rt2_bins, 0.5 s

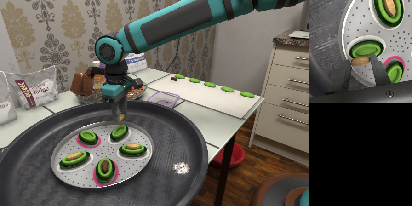R 750 209 86, 0 0 -100, -15 99 0, 37. Camera 343 678 449, 45 -76 -46, -87 -50 -2

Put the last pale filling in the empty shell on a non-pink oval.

0 128 132 120 128 129 125 176
